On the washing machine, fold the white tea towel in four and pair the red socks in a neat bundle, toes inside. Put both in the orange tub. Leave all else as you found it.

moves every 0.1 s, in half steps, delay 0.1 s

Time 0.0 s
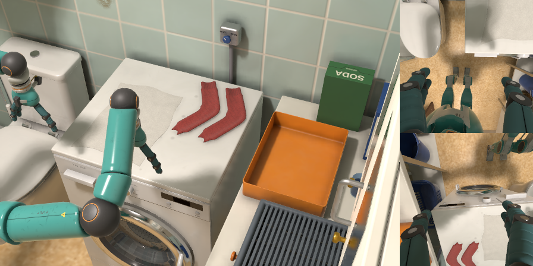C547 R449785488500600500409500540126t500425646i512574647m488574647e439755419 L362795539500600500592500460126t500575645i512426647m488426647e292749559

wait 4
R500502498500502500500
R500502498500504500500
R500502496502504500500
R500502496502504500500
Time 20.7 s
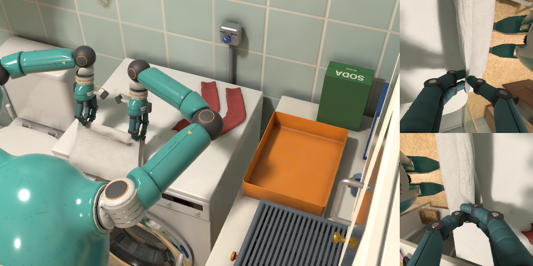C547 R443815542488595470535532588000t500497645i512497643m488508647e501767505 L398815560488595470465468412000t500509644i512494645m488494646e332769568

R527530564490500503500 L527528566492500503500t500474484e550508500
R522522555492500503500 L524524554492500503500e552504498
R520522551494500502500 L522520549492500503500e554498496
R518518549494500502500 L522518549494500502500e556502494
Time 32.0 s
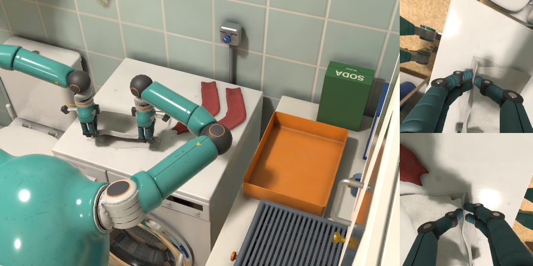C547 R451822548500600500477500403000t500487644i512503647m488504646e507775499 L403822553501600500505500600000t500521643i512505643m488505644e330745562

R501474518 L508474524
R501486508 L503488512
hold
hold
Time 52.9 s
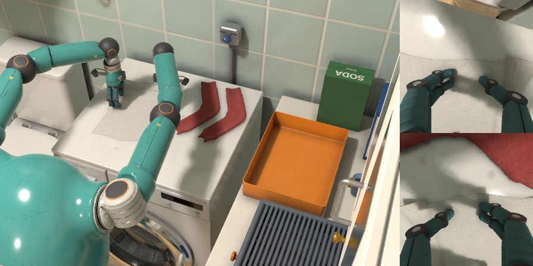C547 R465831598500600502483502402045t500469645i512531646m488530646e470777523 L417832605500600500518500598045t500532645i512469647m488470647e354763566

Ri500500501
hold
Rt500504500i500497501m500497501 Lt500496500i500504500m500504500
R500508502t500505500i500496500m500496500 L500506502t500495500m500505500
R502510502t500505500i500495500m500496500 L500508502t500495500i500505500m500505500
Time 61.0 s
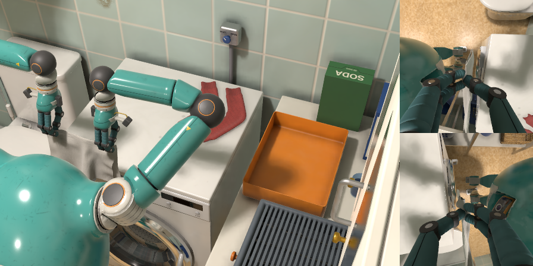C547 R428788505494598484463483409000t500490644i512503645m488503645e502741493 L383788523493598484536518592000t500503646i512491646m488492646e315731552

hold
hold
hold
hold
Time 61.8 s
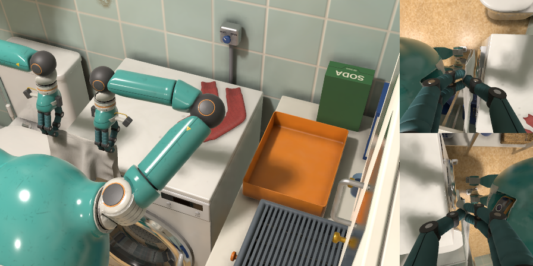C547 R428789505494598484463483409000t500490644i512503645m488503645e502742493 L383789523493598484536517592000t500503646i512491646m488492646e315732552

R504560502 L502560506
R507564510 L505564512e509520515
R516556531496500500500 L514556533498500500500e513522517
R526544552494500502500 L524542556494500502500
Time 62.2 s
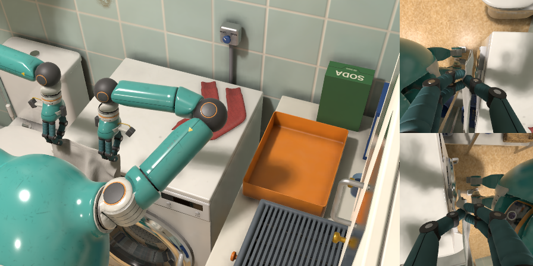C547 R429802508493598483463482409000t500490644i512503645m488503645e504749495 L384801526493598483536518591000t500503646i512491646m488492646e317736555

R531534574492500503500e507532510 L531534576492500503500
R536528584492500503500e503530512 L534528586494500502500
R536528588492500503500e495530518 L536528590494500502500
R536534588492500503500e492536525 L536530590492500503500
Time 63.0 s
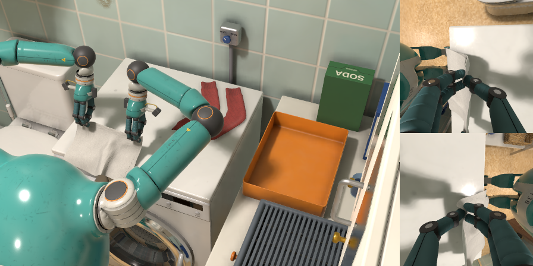C547 R443815541488595470465468412000t500490644i512503645m488503645e502761503 L398814559488595470535532588000t500503646i512491646m488492646e330749564

R531538572490500505500 L529540576490500505500
R524530560492500503500 L524532560492500503500
R522526553492500503500 L522526553492500503500
R522522549494500502500 L520524551494500502500
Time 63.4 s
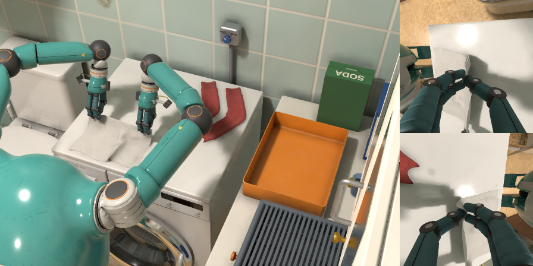C547 R449822556485592463466460415000t500490644i512503645m488503645e494768511 L404821574486592463534539585000t500503646i512491646m488492646e343757567

R521522547494500502500 L520522549494500502500
R519520545492500501500 L519520547494500504500
R517518541492500501500 L515520541492500505500
R515514535494500502500 L513516535494500502500
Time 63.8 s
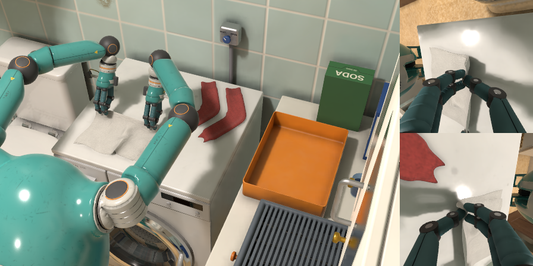C547 R453827567483589457467454418000t500490644i512503645m488503645e480774519 L408826585483589457533546582000t500503646i512491646m488492646e359766566

R509508519 L507508520
hold
hold
hold
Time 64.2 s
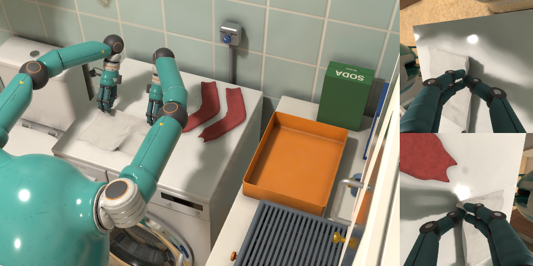C547 R454828569482588456467452418000t500490644i512503645m488503645e476775521 L409827587483588457533547582000t500503646i512491646m488492646e363768565

Rt500527484i500480489m500479488 Lt500471480i500523488m500522488
Rt500516491i500491494m500490494 Lt500483488i500512493m500512493
Rt500494499i500513500m500513500 Lt500509498i500492499m500491499
Rt500478501i500524501m500527501 Lt500528500i500478501m500477501
Rt500474502i500529502m500530502 Lt500530501i500474502m500474501
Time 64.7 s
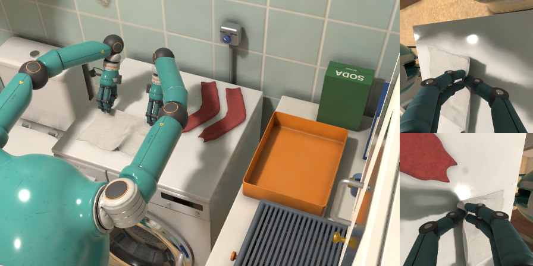C547 R454828569482588456467453418002t500489643i512508644m488508645e476775521 L409827587483588457533547582001t500507644i512489645m488489645e363768565

Rt500481502m500521501 Li500482501m500482501
Rt500493500m500509500 Lt500509500
Ri500504500 Li500498500m500498500
R500498502t500499500i500501500 L502498502
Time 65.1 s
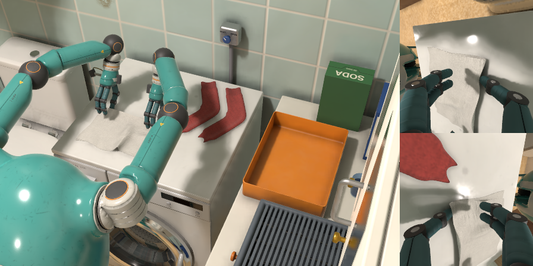C547 R454828569482588456467453418049t500466645i512533646m488533647e476775521 L409827588483588457533547582050t500534645i512467647m488467647e362768565

R501482508506500498500 L503482508504500498500
R503462514512500493500 L503464514510500497500
R499452508514502493500e517458491 L503456516514502495500
R490456499514506493500 L503460514514508493500
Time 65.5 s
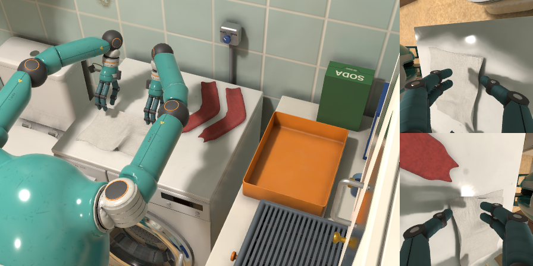C547 R454821571485591462465459416050t500466645i512533646m488533647e477770520 L410821590484591462535541584050t500534646i512467647m488467647e362764565

R485468487513522491500 L501472512513522491500
R480482475513540489500 L501480510511538489500
R471488462513552489500 L501486508511552489500
R460488451513556489500e559472458 L501486508513558487500
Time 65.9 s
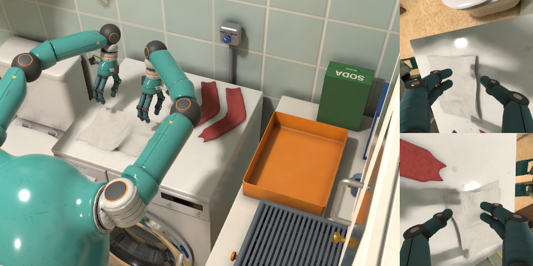C547 R450816566485596476442471424050t500466645i512533646m488533647e490764513 L410816593483595475558530576050t500534646i512467647m488467647e359759564

R448488448513560489500e547466461 L498488506515558487500e468472502
R440490450513560487500e528466470 L496492502513558487500e464476501
R435494465511560487500e503468488 L494496498511560487500e462486505
R426500479509560489500 L494502496507560485500
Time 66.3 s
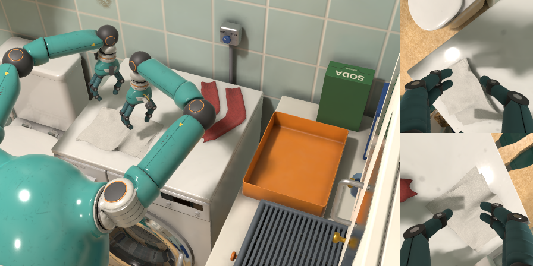C547 R440814557487599490415483450050t500466645i512533646m488533647e496759507 L410814594485598490585518550050t500534646i512467647m488467647e354755565

R416508496507560489500 L494508494501558488500
R405512511505560490500 L493510490497558488500
R393518522505562490500e407482549 L493514484495560488500
R390518526505560490500e389480548 L491516483495558488500
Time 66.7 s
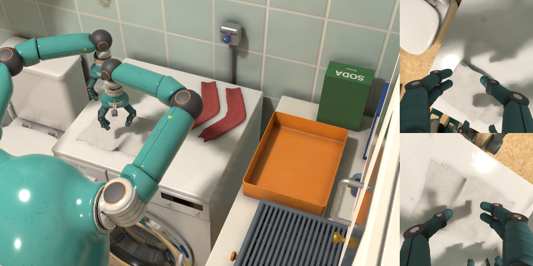C547 R421816558493600500401493491050t500466645i512533646m488533647e487754512 L408816592491600496599509508050t500534646i512467647m488467647e346755566

R393518524503556490500 L491516483497554490500
R405516521503548492500 L493516484497546492500e476506502
R429512515504536494500 L495512486498536494500e484502501
R453508509504526496500 L497508492498524494500
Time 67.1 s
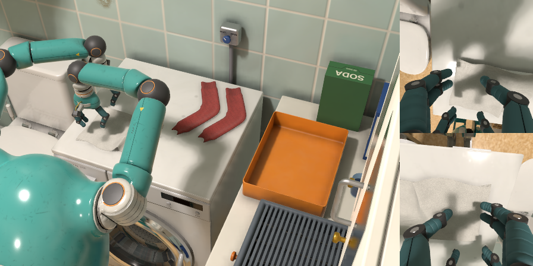C547 R398820563502600504405500531050t500466645i512533646m488533647e460751521 L407820588497600496595502468050t500534646i512467647m488467647e338757567

R476504506 L500504496498512498500
hold
L502500500500500500500
L500500500
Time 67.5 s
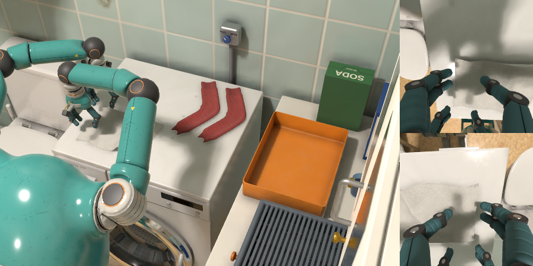C547 R395821564503600505407501537050t500466645i512533646m488533647e456752522 L407820588497600495593501463050t500534646i512467647m488467647e338758567

R500504500 L498504500
R498518498 L496522498
R496534498500502502500 L494542498
R494540498 L494546498500500498500
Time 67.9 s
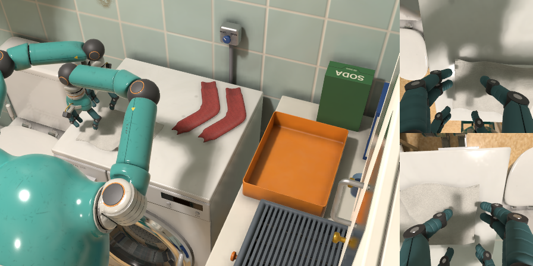C547 R395823563502600505407501537050t500466645i512533646m488533647e456753522 L406823587498600495593500463050t500534646i512467647m488467647e337758567

R496536498 L496540498
R498532498 L496534498
R498526500 L498528498
R500516500 L500516500
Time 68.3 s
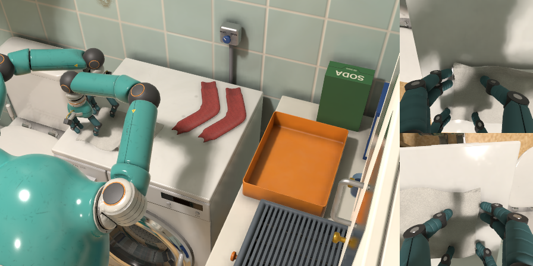C547 R394831563502600505407500538050t500466645i512533646m488533647e456757523 L405832587499600495593500463050t500534646i512467647m488467647e336763568

hold
Li500501500
hold
Rt500504501i500496501m500496500 Lt500496500i500504500m500504500
R500508500m500495500 L500508500t500495500i500505500m500505500
R500510500t500505500i500495500m500495500 Lm500505500
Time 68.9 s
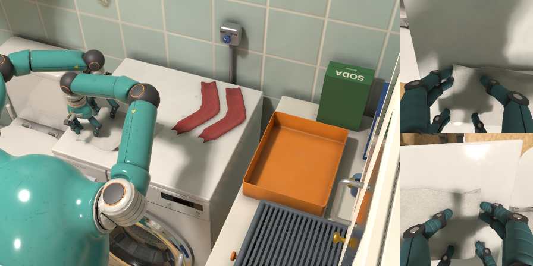C547 R394831563502600505407500538049t500466646i512533647m488532647e456758524 L405832587499600496593500463048t500533645i512467646m488469647e336763568

Rt500506500i500495500m500495500 Lt500495500i500505500m500505500
Ri500494500m500495500 L498508502t500495500i500505500m500505500
Rt500505500m500495500 Lt500495500m500505500
Rt500505500i500495500m500495500 Lt500495500i500505500m500505500
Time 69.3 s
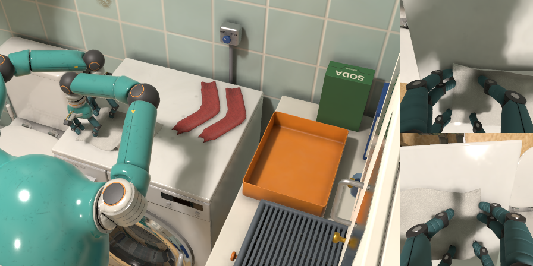C547 R394831563502600505407500538040t500470646i512530647m488526647e456758524 L405832587499600496593499463039t500529645i512470646m488474647e336763568

Rt500505500i500494500m500495500 Lt500495500i500505500m500505500
Rt500505500m500495500 Lt500495500m500505500
Rt500505500i500494500m500495500 Lt500495500i500505500m500506500
Rt500500499i500494500m500494500 Lt500495500i500505500m500506499
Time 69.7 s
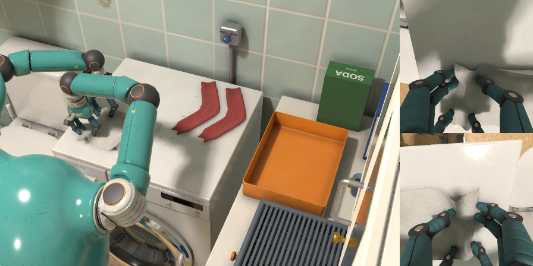C547 R394831563502600505407500538033t500473646i512526647m488521647e456758524 L406832587499600495593499463032t500525646i512473646m488478647e335764568

Rt500499500m500494500 L498510502t500495500m500507499
Ri500494500m500494500 Lt500500499i500505500m500506499
Ri500494499m500494499 Lt500501500i500505500m500506500
Ri500494499m500493499 Lm500506500
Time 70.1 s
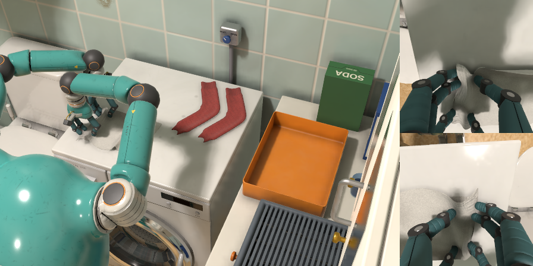C547 R393831564502600505407500538030t500472645i512523647m488516647e456758524 L406832587499600495593499463025t500523645i512477646m488483647e335764568

Ri500494499m500493499 Li500505500m500506499
Ri500495500 Lm500506499
Ri500495500m500494499 Li500505500m500506499
Ri500495500m500494499 Li500505500m500506500
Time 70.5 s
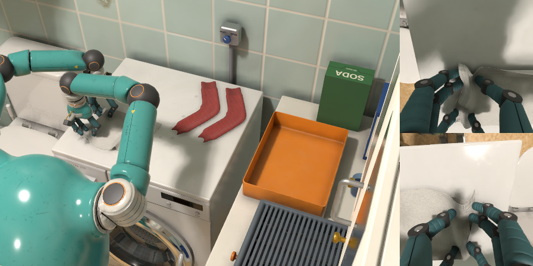C547 R394831563502600505407500537024t500473645i512518646m488511647e455758524 L405832587499600495593499463022t500524645i512481646m488488647e335764568

Ri500495500m500494500 Li500505500m500506500
Ri500494500m500495500 Li500505500m500506499
Rm500494499 Li500505500m500507499
Ri500494499m500494499 Li500505500m500506499
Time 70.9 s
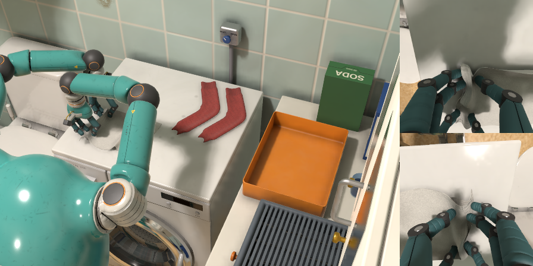C547 R393831564502600505407500537022t500472645i512516647m488506647e456758524 L405832587499600495593499463018t500524645i512485647m488493647e335764568

Ri500493499 Lt500501500i500505500m500505500
Li500505500
Ri500493500 Li500505500
Ri500493499 Li500505500
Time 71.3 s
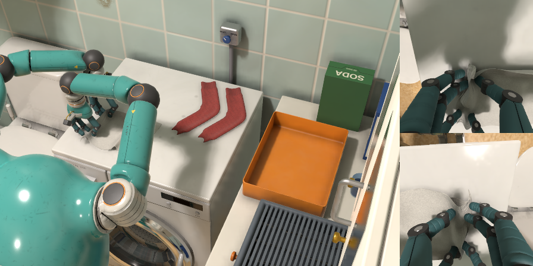C547 R393831564502600505407499537019t500472646i512513647m488502647e456758524 L405833587499600495593499463012t500524645i512490646m488498647e335764568

Rt500501500i500493499 Li500504500
Ri500492499 Li500504500
Lt500501501i500504501
Ri500492499m500499500 Li500504501
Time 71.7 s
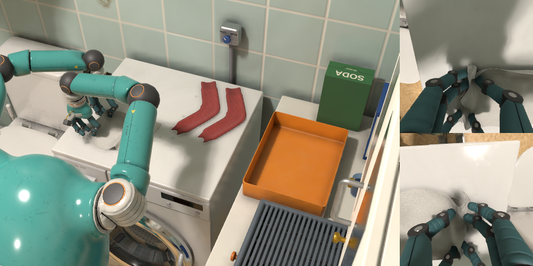C547 R393831564501600505407499537017t500471646i512510648m488501647e456758524 L405833587499600495593499463010t500524645i512495646m488499647e335764568

Ri500492499 Lt500496499i500503498m500504498
Rt500501500i500492499 Lt500483494i500511493m500512493
Rt500506499i500493497m500497499 Lt500472488i500519489m500520488
Rt500518494i500485492m500488493 Lt500471486i500520488m500522486
Rt500529488i500478487m500480488
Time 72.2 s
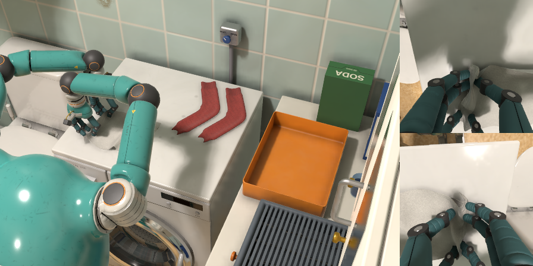C547 R394831564501600505407499538012t500473645i512505647m488499646e456758524 L405833587499600495593499463001t500519644i512500645m488502646e335764568

Rt500530486i500477486m500479487 Li500520488
Rt500527488i500481489m500482489 Lt500475488
hold
hold
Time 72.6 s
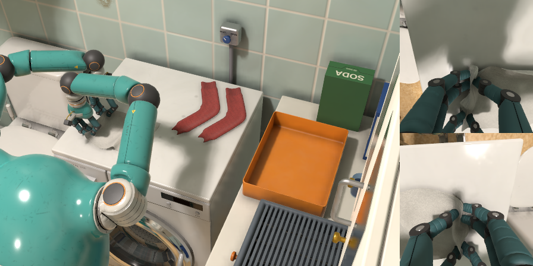C547 R394831564502600505407500538002t500478643i512499644m488496643e456758524 L405833587499600495593499463000t500518643i512499645m488502646e335764568

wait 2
R504494496e506490498 L504488500
R510476493e514480495 L510468497
R518460493i500483489e521472490 L516452493e508486497
R523450490500500502500t500526488i500484490 L523444490502500502500e522470494
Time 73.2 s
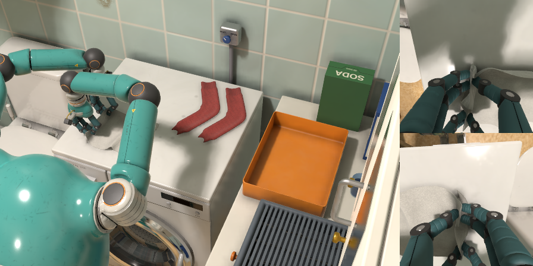C547 R395828563502600505407500537000t500479643i512497643m488495644e458754522 L407828587499600495593499463000t500517643i512499645m488503645e337762568

R533448484504500506500 L533444486504500506500e540462493
R547446481509500509500 L547442481509500509500e557462486
R562456476511498513500m500482489 L560454474511500513500e577468484
R570472471511498517500 L568472471513500517500
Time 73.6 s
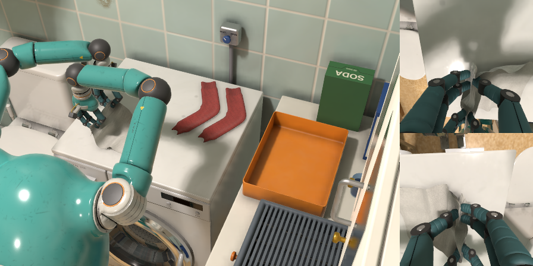C547 R402817560498600509407495537000t500479643i512497643m488495644e467748519 L413817584495600499593504463000t500517643i512499645m488503645e344755566

R578486470516498523500 L576486471518500521500
R580510466516496527500 L576510469518498527500
R574520469518496527500 L572520469518498529500
R566524471516496525500e601532421 L564524473518500525500
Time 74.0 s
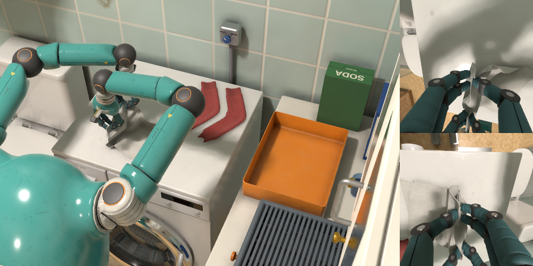C547 R418814554482596520409477534000t500480643i512497643m488496644e493749506 L428814578480597510591523465000t500517643i512499645m488503645e367753560

R552524476511496519500e573526433 L551526478513500519500
R541526481507498512500 L541526483509500511500
R533530486507498508500 L533528488507500508500
R533532488505498510500 L533532488507500508500
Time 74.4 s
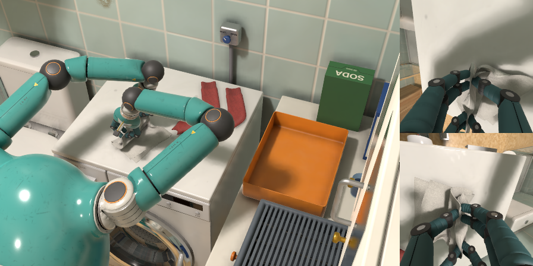C547 R429819549469591528413461528000t500480643i512497643m488496644e509755492 L440819573465592519586539468000t500517643i512499645m488503645e387757550

R531530488505498510500 L531530488507500510500
R527526488505498508500 L527526488507500508500
R516514493 L516516493
L504506500500500502500
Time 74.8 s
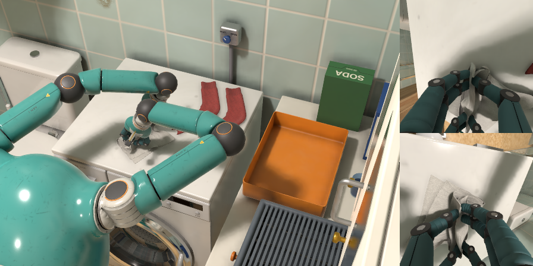C547 R437826546462587532415454525000t500480643i512497643m488496644e517760483 L447826570460588524584546470000t500517643i512499645m488503645e398764541

R498502500500500500500
L500500500500500500500
hold
L500500500
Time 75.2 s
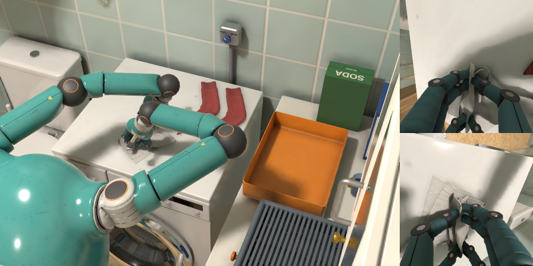C547 R436826546462587532415454525000t500480643i512497643m488496644e517760483 L447826570459588523583547470000t500517643i512499645m488503645e398765541

R500496502 L498498502500500498500
R496478504495502490500 L494478504495500490500
R490454507489504481500 L490452505489500481500
R484430507484506473500e455440543 L486430507484502473500
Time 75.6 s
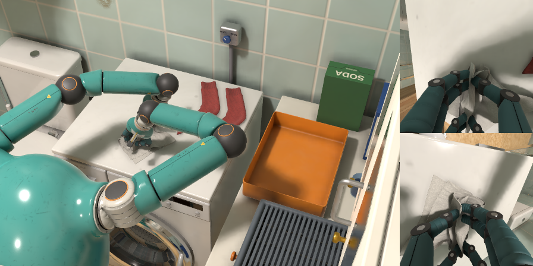C547 R436823546466589530413458527000t500480643i512497643m488496644e514757486 L446823571463591521585542469000t500517643i512499645m488503645e393760545

R486416507484506469500e441426544 L484418507484502469500
R492410505484506467500 L490412503482502469500
R498408502484504467500 L498408500482500469500
R506408500484504469500 L504408500484500471500
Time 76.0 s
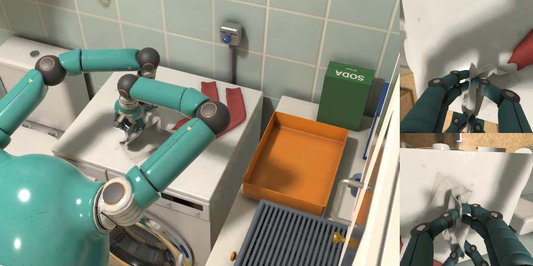C547 R434807547486597521408479534000t500480643i512497643m488496644e504745493 L444807572482598512591521464000t500517643i512499645m488503645e381751552

R510408497484504471500 L506410500484500471500
R504416500484504473500e441448516 L502416500484500473500
R492436503486504477500 L494436502486502477500
R475486510491502487500 L475486510491502487500
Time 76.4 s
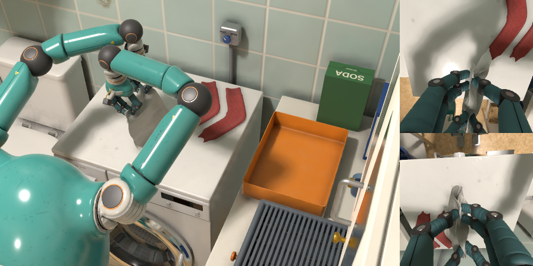C547 R436788547507599509407503537000t500480643i512497643m488495644e492733497 L446788571504600500593497463000t500517643i512499645m488503645e372745554

R459534517 L459534519494500496500
R452558523498500500500 L452556523
R450558524 L449556522e442520526
R449554520498500504500e464520533 L447554520500500504500e451516520
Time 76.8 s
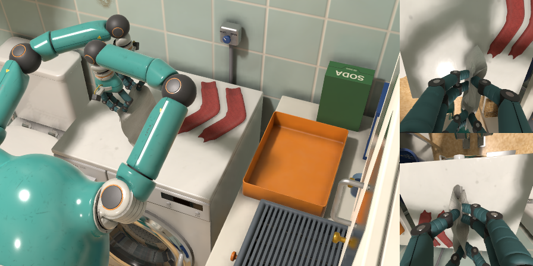C547 R427793550513599504408510538000t500480643i512497643m488495644e480735507 L437793575509599495592489463000t500517643i512499645m488503645e358748561

R451548518501500508500 L451548520501500508500
R451546520501500510500 L453546519501500510500
R453548519501500510500 L453546521499500510500
R451546522501500508500 L449546522499500508500
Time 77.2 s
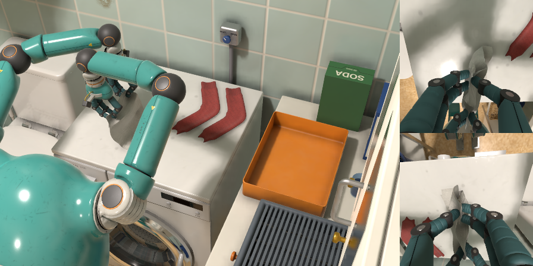C547 R418802554509600504408507538000t500480643i512497643m488495644e475739511 L428802578505600495593494463000t500517643i512499645m488503645e352751564

R451544520501498508500 L451544520501500508500
R459538515 L459538517500500506500
R469530512502500506500 L469530512500500504500
R482516507 L482516507
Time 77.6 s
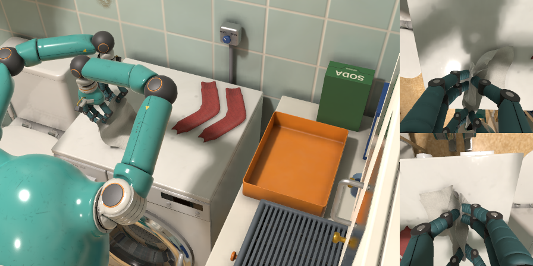C547 R407812558503600504407501537000t500480643i512497643m488495644e468746518 L416812583499600495593499463000t500517643i512499645m488503645e344756566

Re496498500 L496504502500500502500
hold
hold
L500500500
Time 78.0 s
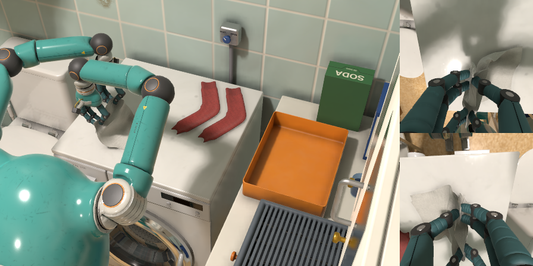C547 R405813559502600505407500537000t500480643i512497643m488495644e467746518 L415813583498600495593500463000t500517643i512499645m488503645e344756566

hold
R502502498500500502500 L500502500502500502500
R510514495507496516500 L506512500507498516500
R520528493514492531500 L514524495514496531500
R535528489519490541500 L528526492519496541500
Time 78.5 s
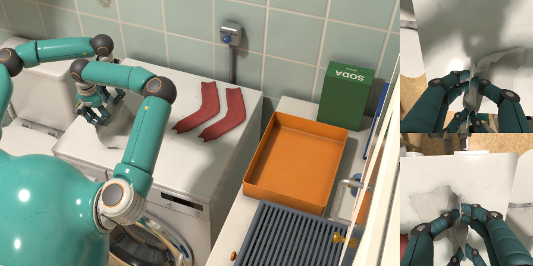C547 R406814559497600507407495536000t500480643i512497643m488495644e471747517 L415814583494600497593505464000t500517643i512499645m488503645e347756566

R541518485519488545500 L537520489523494544500
R545512485519488543500e616544436 L541514487521494541500
R549512484517490535500e597538433 L543512487517496535500e613504448
R549514484512492525500 L543514489514494525500e602508447
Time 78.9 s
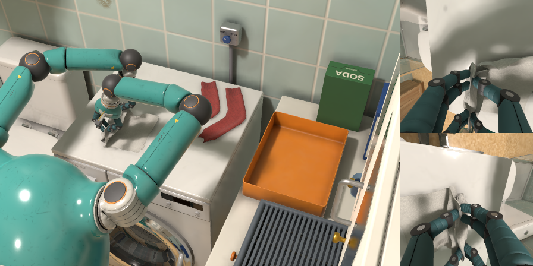C547 R415819556463591521412459524000t500480643i512497643m488496644e501758503 L423819581461591512587541471000t500517643i512499645m488503645e376757557

R547518487507492516500 L543516489511494517500e583518450
R543516489505494508500 L539518489507496508500
R537518489504498502500 L537518489
R533518490502500498500 L531518492502500496500
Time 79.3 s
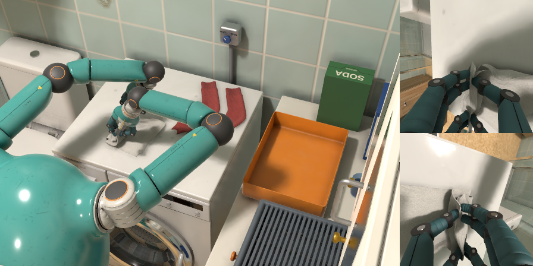C547 R423822554453585524416449517000t500480643i512497643m488496644e509762495 L430822579451586516583552477000t500517643i512499645m488503645e388760550

R529514492500500496500 L528514492
R518508497500500496500 L518508495502500496500
hold
L500500502
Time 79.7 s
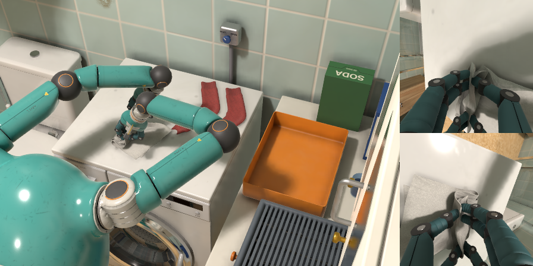C547 R429825552455586525415450517000t500480643i512497643m488496644e512764491 L436825578453586517584550478000t500517643i512499645m488503645e393763546

hold
R498498500 L498498502
R486480503497504492500 L488482503496502494500
R470460506493506484500 L474460506493504486500
